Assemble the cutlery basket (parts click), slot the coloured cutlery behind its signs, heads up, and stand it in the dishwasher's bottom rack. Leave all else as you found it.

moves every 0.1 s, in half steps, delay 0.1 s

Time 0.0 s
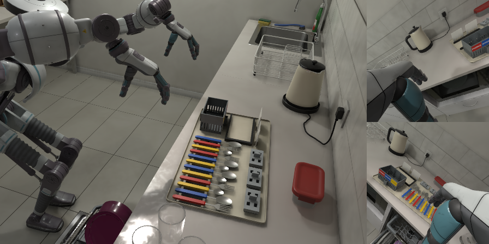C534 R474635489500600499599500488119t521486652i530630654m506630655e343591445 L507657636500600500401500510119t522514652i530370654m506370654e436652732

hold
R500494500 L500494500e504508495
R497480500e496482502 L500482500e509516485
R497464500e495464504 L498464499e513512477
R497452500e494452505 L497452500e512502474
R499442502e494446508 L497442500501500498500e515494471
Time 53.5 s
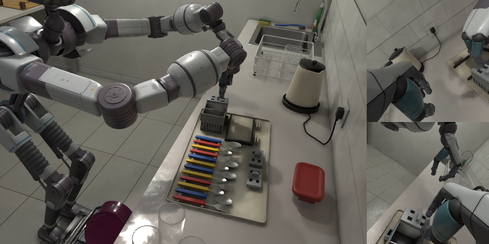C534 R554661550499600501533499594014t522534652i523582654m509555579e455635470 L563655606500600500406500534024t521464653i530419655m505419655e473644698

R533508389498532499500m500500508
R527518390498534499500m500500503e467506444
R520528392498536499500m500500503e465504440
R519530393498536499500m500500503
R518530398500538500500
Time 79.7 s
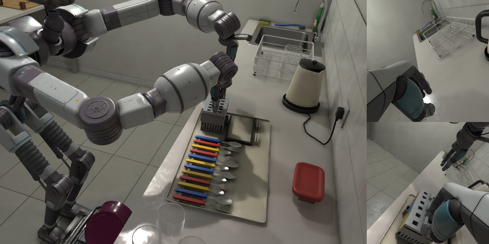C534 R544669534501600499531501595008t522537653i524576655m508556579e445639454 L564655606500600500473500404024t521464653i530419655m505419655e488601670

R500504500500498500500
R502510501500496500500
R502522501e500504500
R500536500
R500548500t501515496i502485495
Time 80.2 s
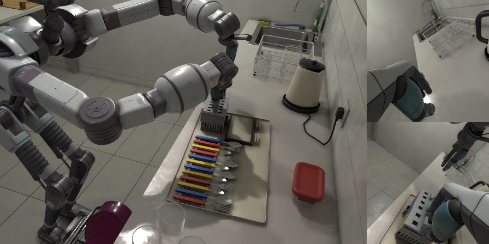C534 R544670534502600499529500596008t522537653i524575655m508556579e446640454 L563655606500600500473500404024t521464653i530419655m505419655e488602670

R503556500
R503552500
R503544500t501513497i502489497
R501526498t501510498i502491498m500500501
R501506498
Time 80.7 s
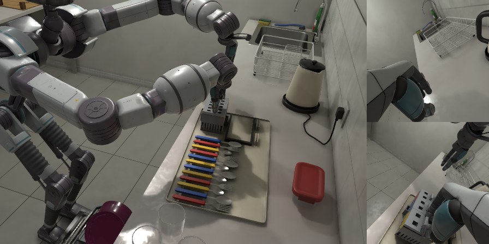C534 R544670535502600500530500595009t521536653i524575655m508556579e445640454 L563655606500600500473500404024t521464653i530419655m505419655e488602670

R501496498t501511497i502490497m500500502
R500488500t500512497
Rt500513497i501488496
R499490502t501513497i502487496
Rt502514496i502485495m500500499
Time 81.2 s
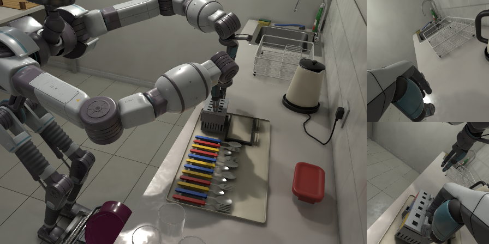C534 R544669534501600499529501596009t521536653i524575655m508556581e446639455 L564655606500600500473500404024t521464653i530419655m505419655e488602670

hold
hold
hold
R500502500
R500508500t501511498i502489497m500500499
Rt500504499i500496499
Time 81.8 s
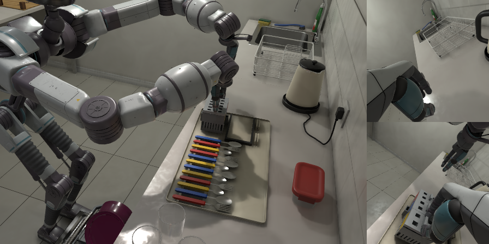C534 R545669534501600499529501596009t521536653i524575655m509556580e446639455 L564655606500600500473500404024t521464653i530419655m505419655e488602670

Rt500499500i500501500m500500501
Rm500500501
Ri500501500
Rt501500500i500502500
Rt500498500i499503500
hold
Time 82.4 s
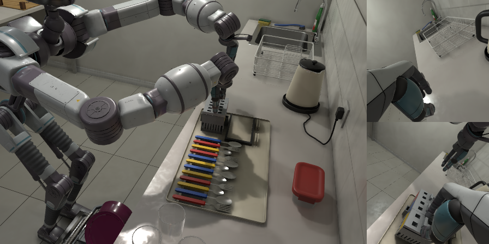C534 R545669534501600499529501596013t521533653i524577655m509556580e446640455 L564655606500600500473500404024t521464653i530419655m505419655e488602670

Rt500498499
Rt500500499i500502500
R500498500t500501500i500503500 L501502496
R500484500t500502500e501484498 L503508470e508482473
R495468496t500501500i500499500m500499513 L505518441e514460443
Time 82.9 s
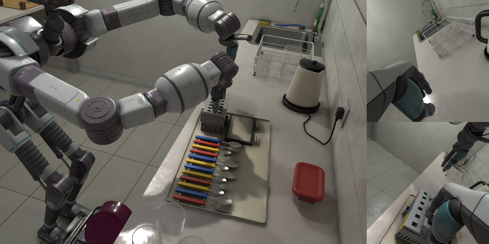C534 R544669534501600499529501596015t521532653i524579655m509556580e446640455 L564656605500600500473500404024t521464653i530419655m505419655e488602670

R478456476i500496500 L509524413e516444417
R459454451502498501500 L511528397e518446398
R446452433502496501500i500495500 L513528389e523472391
R436458426500496500500i500496500 L511530387e525500396
R433460426i500495500 L513532391e525516396
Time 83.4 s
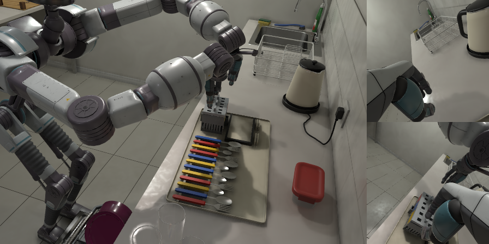C534 R535657524501600499528500596011t521533653i524575655m509555593e440634447 L567663580500600500473500404024t521464653i530419655m505419655e493591648

R432464425500496500500i501495500 L512532393e520522399
R430464424498496499500i501495500 L513530391e515526398
R430466421500498497500i501495500 L511530390e512528393
R430466421498498496500i500495500 L511532390e507532389
R430466421499498494500t500503500i500498499m500500499 L511532390e500534389
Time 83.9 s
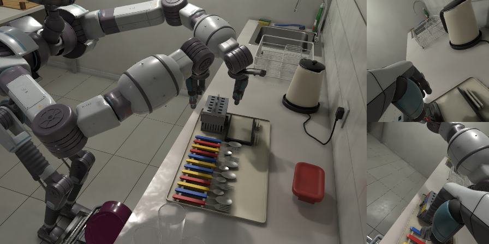C534 R518648504504600498526500597008t521533653i525568655m509555593e423632429 L570671552499600500473500404024t521464653i530419655m505419655e498597620

R430464424499498492500t501509499i501493497m500500497 L513532389e493536381
R430466424497498490500t500503501i500499500m500499500 L511532390e487542379
R430464424496498489500t500504500m500500501 L511532390e478546375
R430464424497500488500t500503501 L512530393
R429468425497500488500t500505500 L510528405500502497500e466562380
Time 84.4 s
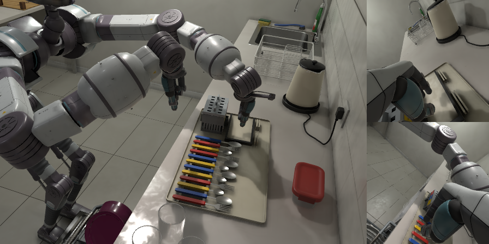C534 R500638484514599496524501597001t522538653i525565655m509554593e402631415 L573680523499600500474500404024t521464653i530419655m505419655e495608587

R432466425497500488500t500505500 L511518423e464562396
R439470435497500488500t499506500 L507514458e475542438
R451476449497500490500 Le492516481
R472486474t500505500
R492494494498500499500t500505500
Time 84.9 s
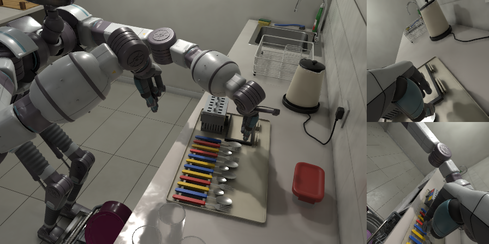C534 R484631467525597494525500597000t521546653i525565655m509555593e379630406 L574683509500600500473500404024t521464653i530419655m505419655e488620565

Rt500505500
Rt501504499i501496499
Rm500500496
R500500500t501503499
Rm500500496 L500496500
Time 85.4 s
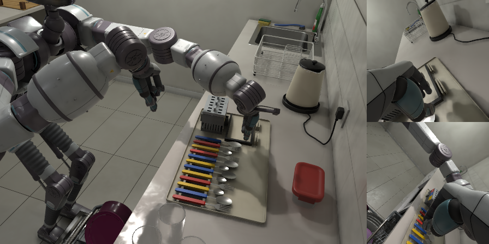C534 R484631467526596493525500597000t522548653i525565655m509555591e378630406 L574684510500600500473500404024t521464653i530419655m505419655e488620566

Rt500504499i500497499m500500497
L500498500
Rm500500499
Rt500503499i500499500m500500501
Rt500502499i500501500m500500503
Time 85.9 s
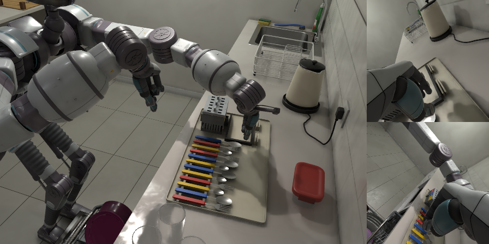C534 R484631467525596493525500597000t521548654i525564655m509555587e378630406 L574683510500600500473500404024t521464653i530419655m505419655e488619566

Rt500503499i500499500
Rt501505499i501497499m500500501
Ri501496499m500500498 L499506502500498500500
Rm500500497 L499514504
Rm500500497 L500526507500496500500e505524506
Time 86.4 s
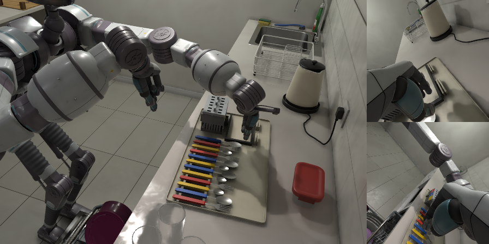C534 R484631467525596493525500597000t521549653i525566655m509555589e378630406 L574684510500600500474500404024t521464653i530419655m505419655e488620566

Rt500503499m500500498 L501534508500496500500e507536508
L501540508e508538506
Rm500500499 L502538504500498500500e502530501
L500530500
Ri500497499 L498520499
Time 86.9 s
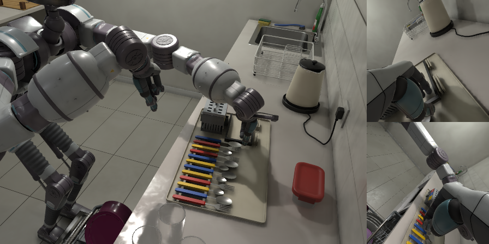C534 R484631467525596493525500597000t521549653i525565655m509555586e378630406 L575693512500600500476500403024t521464653i530419655m505419655e489627568

L497512500
hold
Ri501497499
Lm500501500
Lt500496500i500504500m500505500
Rt500502498 Lt500495500i500505500m500506500
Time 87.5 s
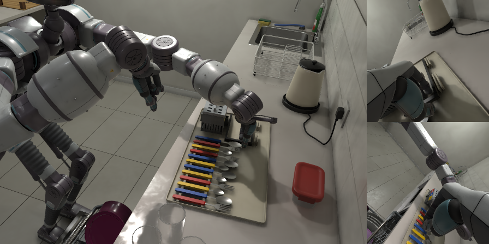C534 R484631467526596493525500597000t521549653i525565655m509555586e378630406 L574694512500600500476500403025t521464653i530420655m505419655e489628568

Lm500506500
Lt500496500i500507500m500506500
Rt500503499 Lt500496500i500507499m500506499
Ri500498499 L500504497t500496500i500508499m500506499
Lt500501500i500508499m500501500
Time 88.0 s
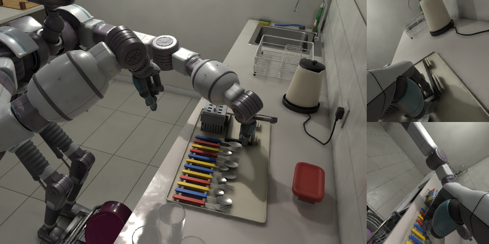C534 R484631467526596493525500597000t521548652i526565655m509555586e378630406 L574694512501600500476500403012t522459653i530424655m505428655e489628568

Li500503500
Lt501492497i500505498m501504498
Lt502481494i500509496m501506497
Lt502475491i499513494m501508496
Lt502477492
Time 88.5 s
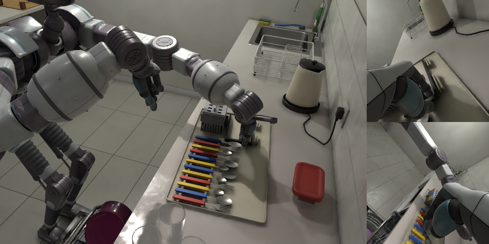C534 R484631467526596493525500597000t521549652i525565655m509555586e378630406 L574694512500600500476500403007t522457653i530429654m506429654e489629568

Li499514495
hold
hold
L500484500
L503460500497500500500
L512426504490500503500
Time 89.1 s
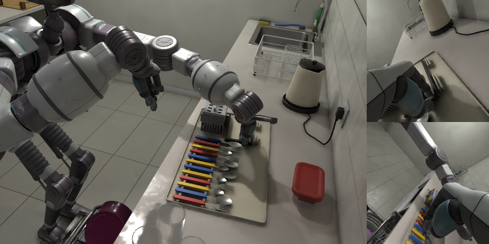C534 R484631467525596493525500597000t521549652i525565655m509555586e378630406 L574694512500600500476500403006t522456652i529429654m506429654e489628568

L520402510484500505500
L525388514478500506500
L523388515475500506500
L523388520470500507500e513436548
L520390523467500507500
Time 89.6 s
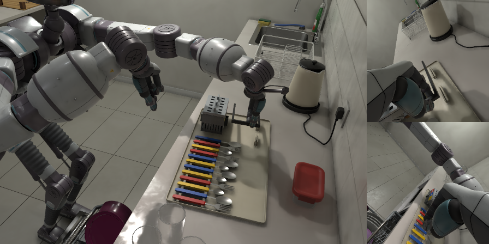C534 R484631467526596493525500597000t521549652i525565655m509555586e378630406 L579669513497599485476485404006t522456652i529429655m506429654e491616574

L513402533464502508500
L504420538460502510500
L497432543460500510500
L490444545460500510500e523494624
L484450543459500511500e516504626
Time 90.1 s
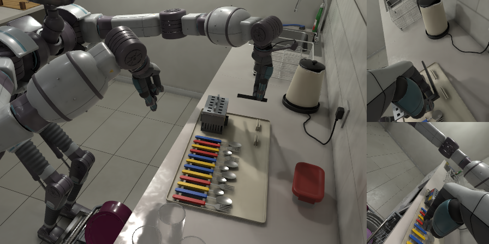C534 R484631467526596493525500597000t521549652i525565655m509555586e378630406 L581645520490588454478453414006t522456652i529429655m506429654e497605597

L480452545459500511500e511514620
L477448543459502511500
L474456543459502511500
L474446540457502510500
L468458541459500511500
